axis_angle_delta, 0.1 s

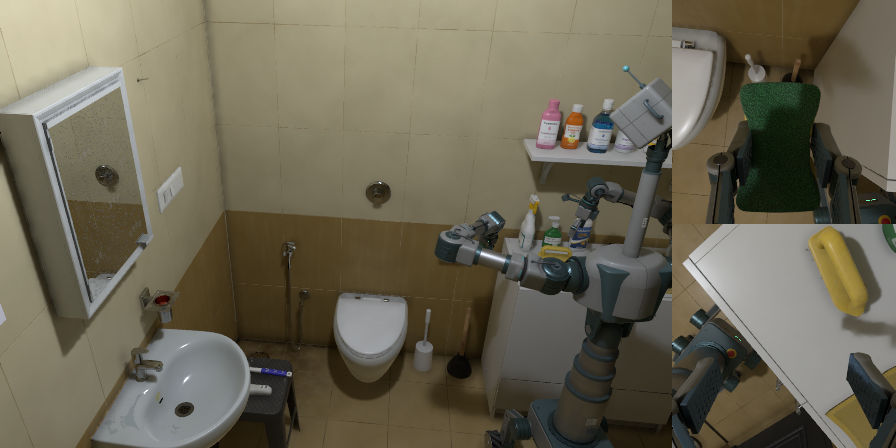R 455 -72 1035, 12 12 -99, 70 -71 0, 96. L 504 290 937, 48 -6 -87, -14 -99 -1, 45. Base. Camera -1382 1075 2162, 86 -7 -50, -8 -100 1

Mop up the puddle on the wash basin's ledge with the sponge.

right position: -0.1 0.0 0.0; rotation: 0.11 -0.90 -0.42 0.1
left position: -0.1 0.1 0.0; rotation: 0.01 -0.85 -0.52 0.1; gripper: 4.4
base: -1.0 4.8 3.6
